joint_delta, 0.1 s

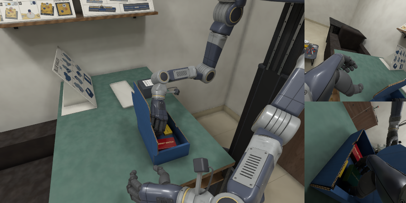R joints 1 18 -11 79 37 -69 -90, 521 -52 832, 40 -2 -91, 4 100 0, 52, tips 16 13 124, 21 80 125, 4 81 125, -13 76 122, -27 76 109. L joints 18 47 13 34 62 -76 -21, 654 207 942, -4 -90 -43, -100 5 0, 48, tips 15 -15 124, 21 -78 126, 4 -78 125, -13 -79 121, -28 -81 109. Torso joints 644. Base. Camera 732 482 1387, -29 -77 -57, -93 37 -2

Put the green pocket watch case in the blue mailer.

R500495500483505518485485t501526495i500485498m500491498r500498500l500500500 L500500500499500500500501t500500500i500500500m500500500r500500500l501500500 B500500500
